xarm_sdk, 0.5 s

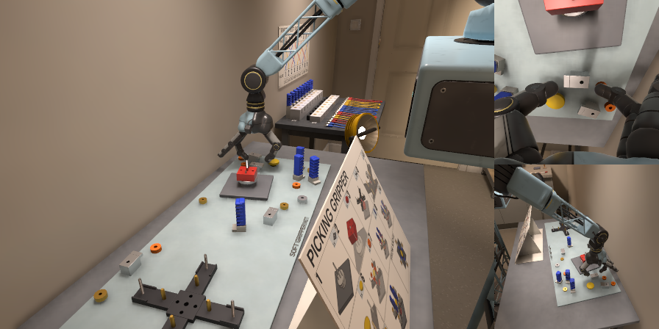R 631 -369 58, 1 1 -100, 99 14 1, 59, tips 0 -42 166, 30 125 157, 0 40 168, -30 124 157. Camera 173 515 505, 44 -79 -43, -88 -47 -4
arm.set_servo_cartesian([630.7, -369.3, 58.1, 179.6, -0.3, 98.2])
arm.set_gripper_position(331)
arm.move_thumb(0.0, -42.2, 166.0)
arm.move_index(30.3, 124.5, 157.2)
arm.move_middle(0.0, 40.4, 168.3)
arm.move_ring(-30.3, 124.4, 156.9)

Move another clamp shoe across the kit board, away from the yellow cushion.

arm.set_servo_cartesian([629.7, -369.7, 21.4, 179.8, -0.2, 98.2])
arm.set_gripper_position(271)
arm.move_thumb(0.0, -37.2, 158.0)
arm.move_index(30.3, 124.1, 157.5)
arm.move_middle(0.0, 35.4, 160.3)
arm.move_ring(-30.3, 123.7, 157.5)
